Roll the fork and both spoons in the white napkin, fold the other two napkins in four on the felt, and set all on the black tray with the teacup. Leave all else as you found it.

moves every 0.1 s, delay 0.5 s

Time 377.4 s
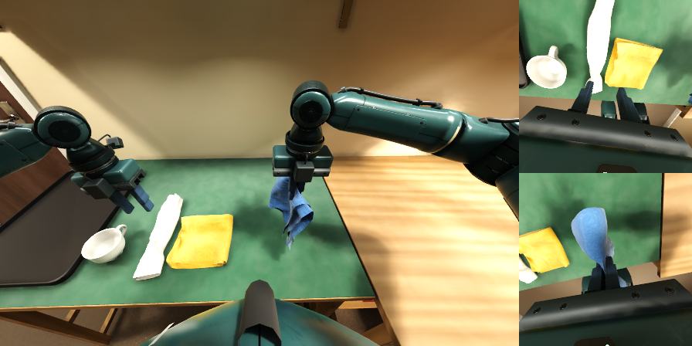C540 R523578318500600500600500499004e595535297 L431586314518598500598482499043e373546258 E500540

hold
hold
hold
hold
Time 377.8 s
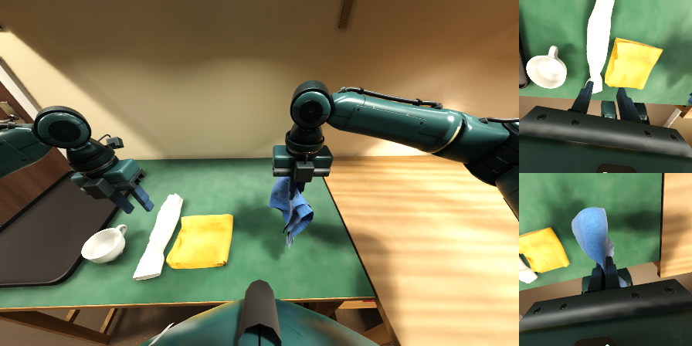C540 R523578318500600500600500499004e595535297 L431586314518598500598482499043e373546258 E500540

hold
R501499500 L504502500500500501503
R502499500 L508504501500500501507
R503499500 L514506501500500501500
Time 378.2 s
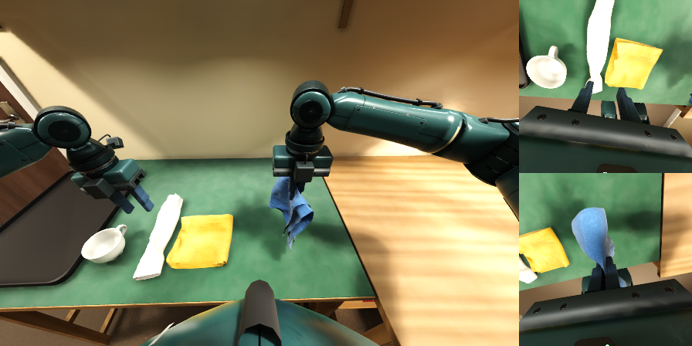C540 R523578318500600500600500499004e595535297 L431586314518598500598482499043e373546258 E500540

R504499500 L520509501500500502504
R506498500 L526512502500500503500
R507498500 L529514502500500504504
R507498500 L532516502500500504500
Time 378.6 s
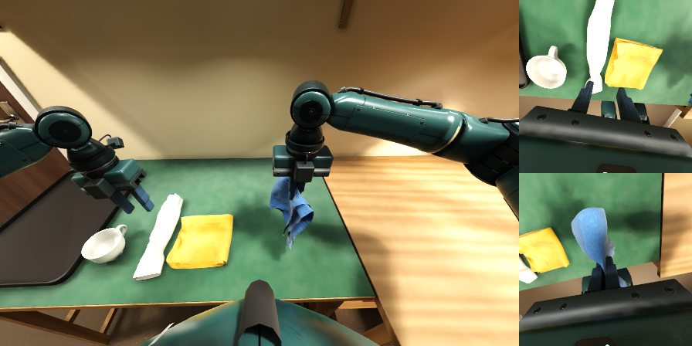C540 R524578318500600500600500499004e595535297 L432586314517599500599483499049e374546259 E500540

R507497500 L534517502500500504504
R507497500 L534518502500500504500
R507498500 L534519503501500503504
R506499500 L531519503501500503500e525508524
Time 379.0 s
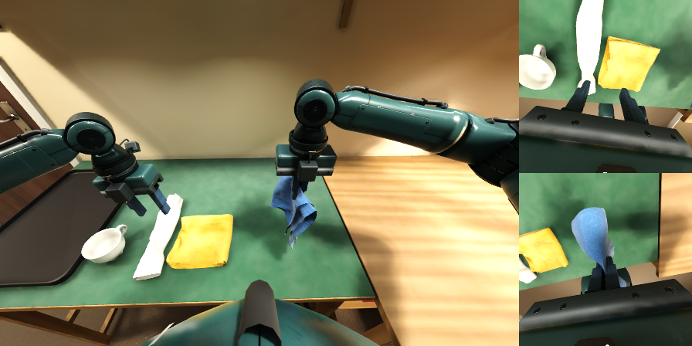C540 R526577318500600500600500499004e597535296 L442591315513599500599487499057e379550268 E500540

R504499500 L528519502500500503504
R503498500 L524518502500500503500
R502499500 L519518501500500503500
R501500500 L515518501
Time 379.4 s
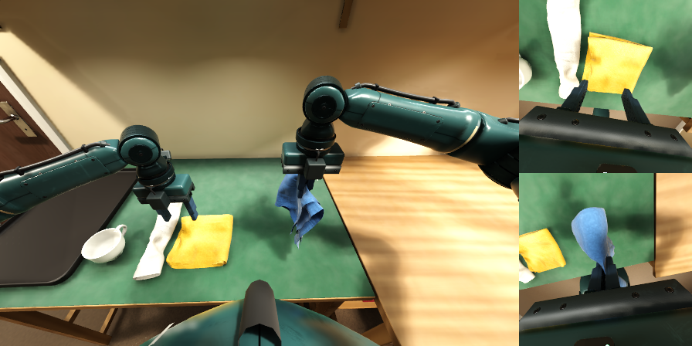C540 R529576318500600500600500499004e600535294 L456599315507600500600493500065e389555280 E500540

R501500500 L512519501501500501500
L510520501500500502500
L508519501500501502500
L506515501
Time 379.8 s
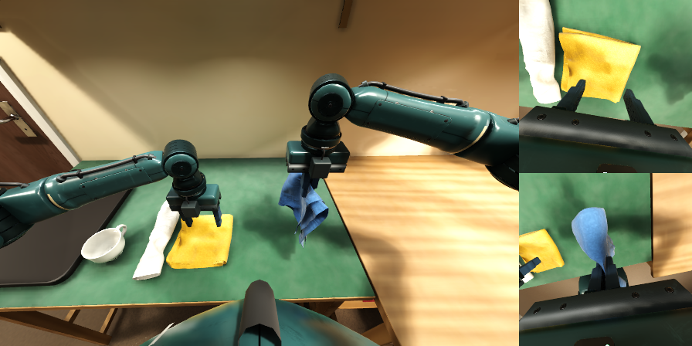C540 R531576318500600500600500499004e601534294 L468607316502600500600498500070e399559288 E500540

L504511500
L502505500
hold
hold
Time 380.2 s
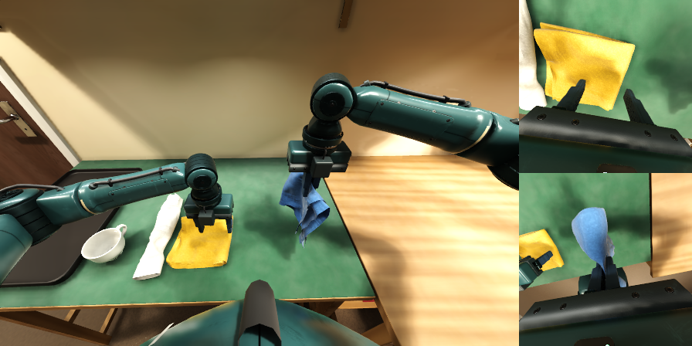C540 R531576318500600500600500499004e601534294 L473615317499600499600501500070e404563290 E500540

L500500500
hold
L500502500
L500505500
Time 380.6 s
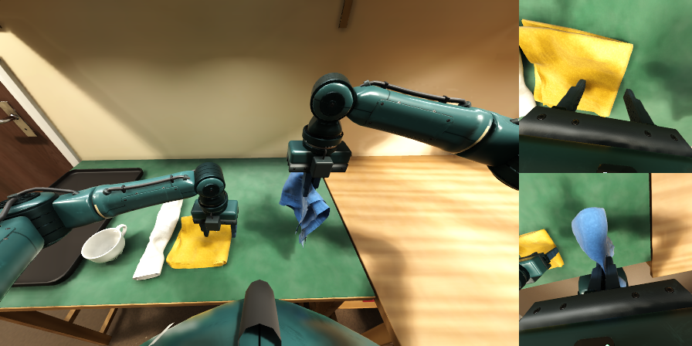C540 R531576318500600500600500499004e601534294 L475619317499600500600501499070e405564290 E500540

L500508499
L500510498
L500511499
L500510499
L500508499
L500506499
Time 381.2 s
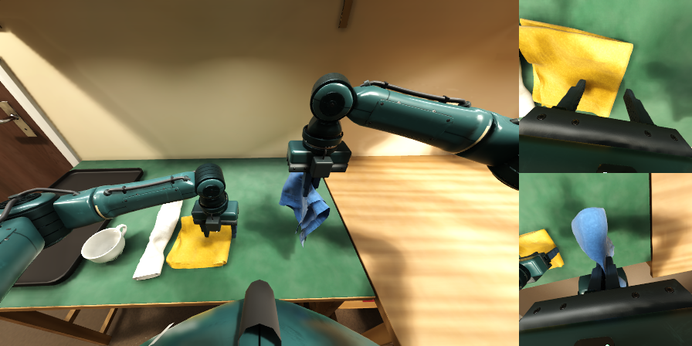C540 R531576318500600500600500499004e601534294 L475621317499600500600501499070e405565290 E500540

hold
hold
L498502500500500501494
L497502500500500501488
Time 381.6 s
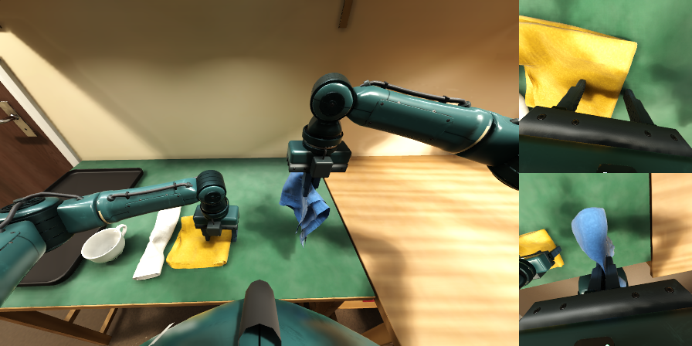C540 R531576318500600500600500499004e601534294 L475625316499600500600501499070e405567289 E500540

L495502500
L494502500500499500494
L495502500
L496502500499500501493
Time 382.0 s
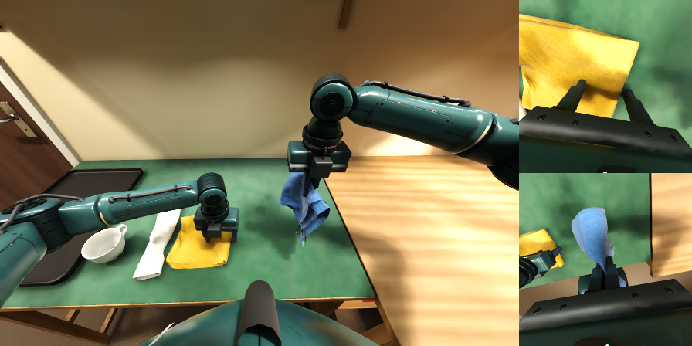C540 R531576318500600500600500499004e601534294 L475626316499600500600501499070e405567289 E500540

L495502499
L496502499500500500494
L495502500
L496502500500500500494
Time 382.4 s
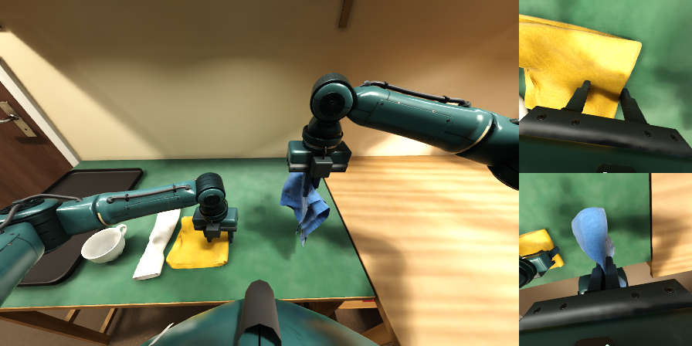C540 R531576318500600500600500499004e601534294 L474626316499600500600501500052e404567289 E500540

L496502499
L497502499500500500495
L496502500500500501500
L497502500499500501494
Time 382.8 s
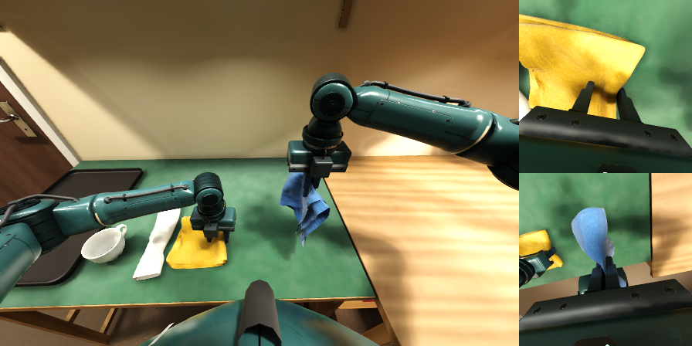C540 R531576318500600500600500499004e601534294 L472626316498600500600502500040e403567288 E500540

L496502499499500501500
L496502499500500501495
L496502500
L497502500500500501494
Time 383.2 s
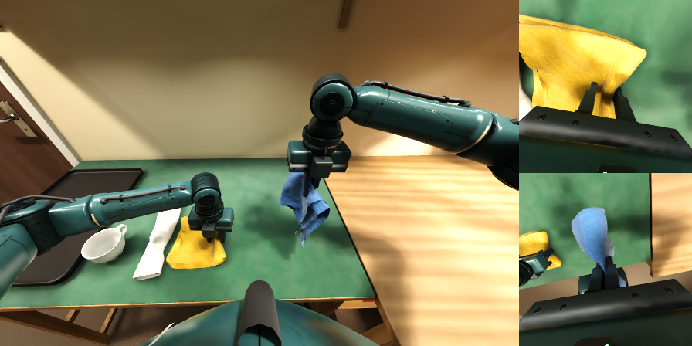C540 R531576318500600500600500499004e601534294 L471626316497600500600503500029e402566288 E500540

L496502499
L496502499499500501495
L496502499499500502500
L496502500
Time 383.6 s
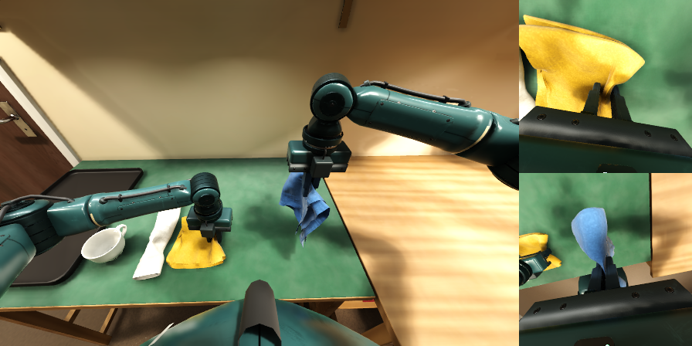C540 R531576318500600500600500499004e601534294 L469626316496600500600504500019e402566288 E500540

L497502500500500501500
L497502500500500501494
L498502500500500501494
hold
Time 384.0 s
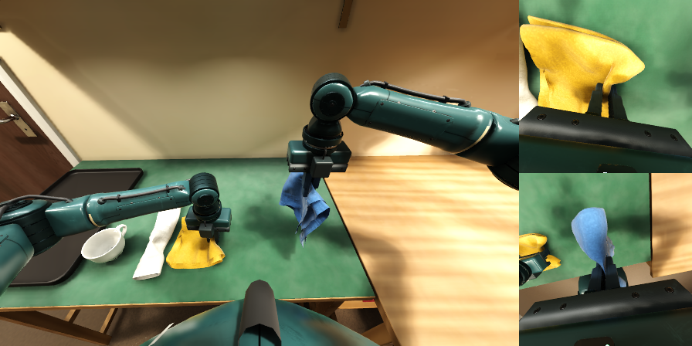C540 R531576318500600500600500499004e601534294 L468626316495600500600505500011e402566288 E500540

hold
hold
L499502500500500500490
hold
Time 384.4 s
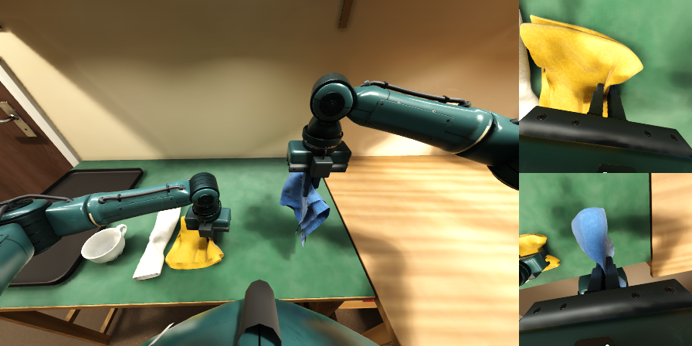C540 R531576318500600500600500499004e601534294 L468626316493600500600507499005e402566288 E500540

hold
hold
hold
hold
hold
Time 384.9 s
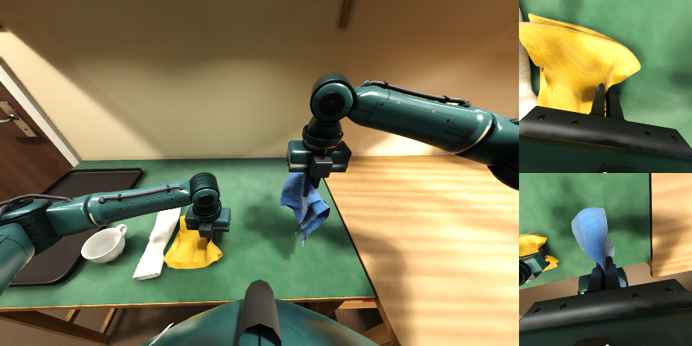C540 R531576318500600500600500499004e601534294 L468626316493600500600507499004e402566288 E500540

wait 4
L498500500
L498498500
L498494500500500499500
L498489500
L498486500500500499500
L498485500500500498500
L498485500
L498484500499500499500
L498484500499500499500
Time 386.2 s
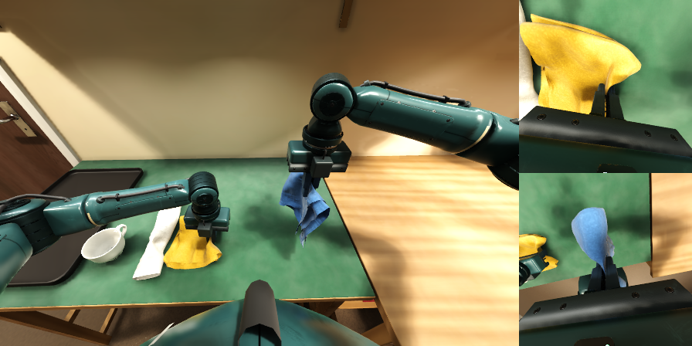C540 R531576318500600500600500499004e601534294 L467624316494600500600506499004e401565287 E500540

L498484500500500498500
L498484500
L498483500500500499500
L499482500500500499500
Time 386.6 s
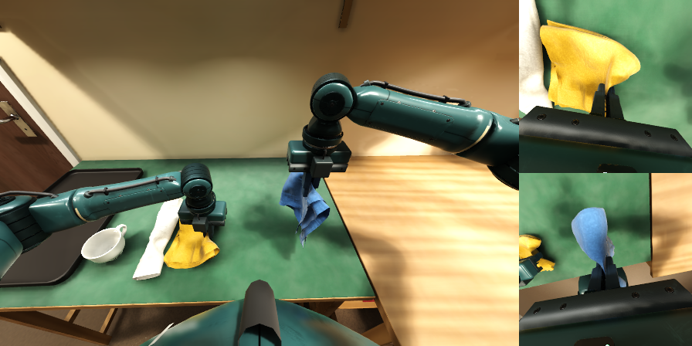C540 R531576318500600500600500499004e601534294 L466617316496600500600504499004e399562287 E500540

L499481500500500498500
L498480500
L497479500
L497478501
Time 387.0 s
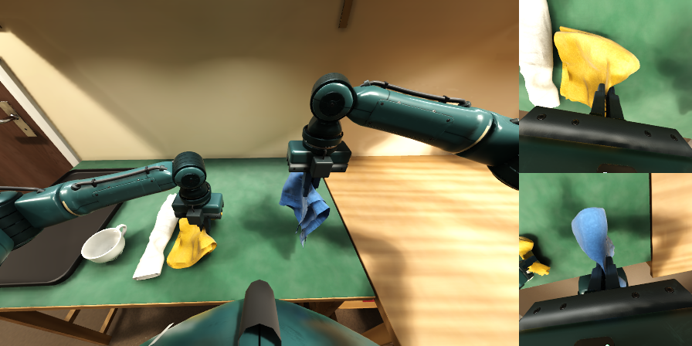C540 R531576318500600500600500499004e601534294 L465610316498600500600502499004e397559287 E500540

L498475501e498486502
L497472502e500485503
L497470503e499478503
L496470503e498475502
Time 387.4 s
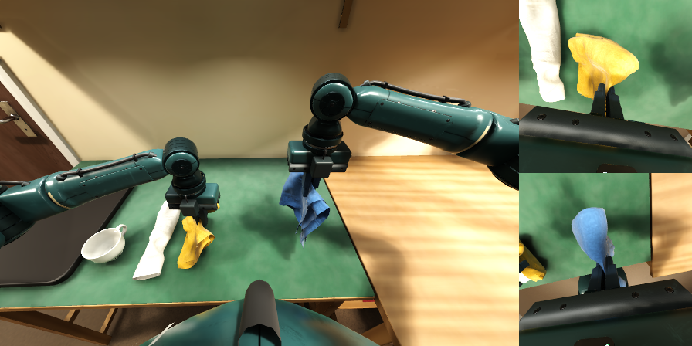C540 R531576318500600500600500499004e601534294 L464601316500600500600500499004e396555287 E500540

Re500497500 L496471504e498473502
L497473504e498476500
L497476503e499482499
L498483502500499500500e499487499
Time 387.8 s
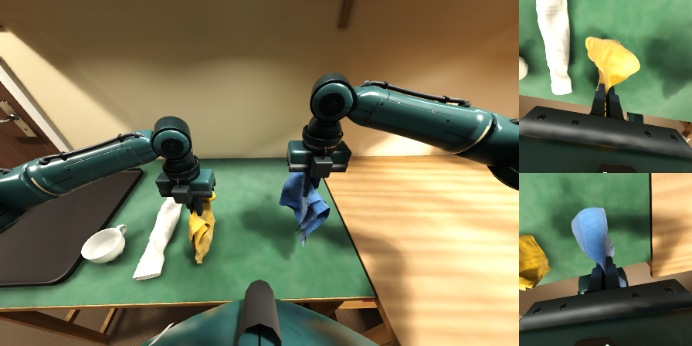C540 R531576318500600500600500499004e601534294 L463590317500600500600500499004e395548288 E500540

L499490502e499491499
L499495501e499494499
hold
hold
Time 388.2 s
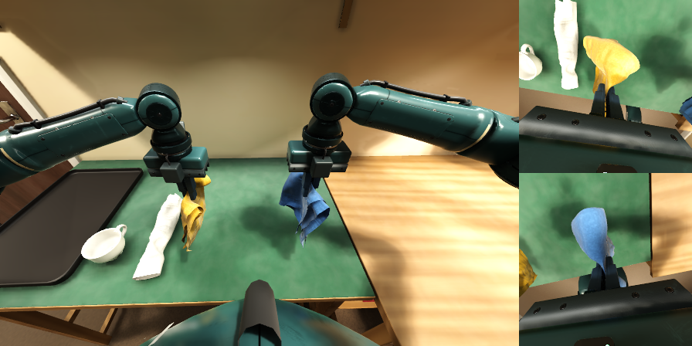C540 R531576318500600500600500499004e601534293 L462578318500600500600500499004e395538288 E500540

hold
hold
hold
hold
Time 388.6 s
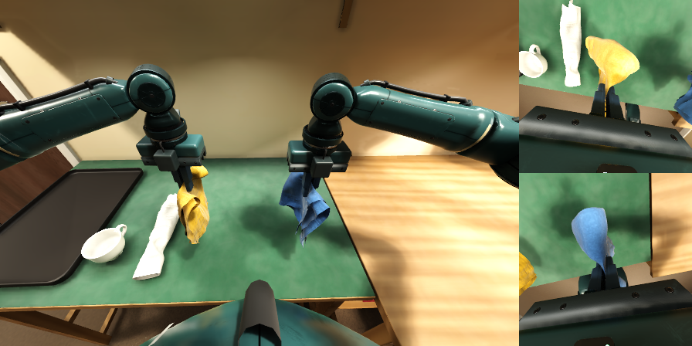C540 R531576318500600500600500499004e601534293 L461573319500600500600500499004e395535288 E500540

hold
hold
hold
hold
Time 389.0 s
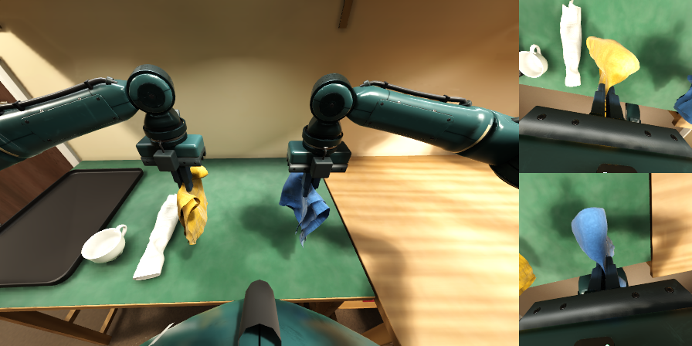C540 R531576318500600500600500499004e601534293 L461573319500600500600500499004e395535287 E500540

hold
hold
hold
hold
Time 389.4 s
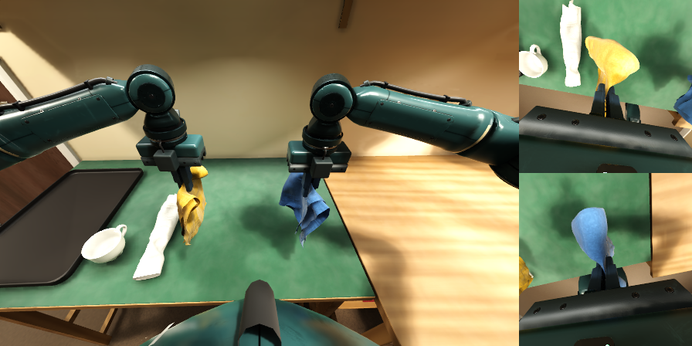C540 R531576318500600500600500499004e601534293 L461573319500600500600500499004e395535287 E500540

hold
E508501
E530505
E561509
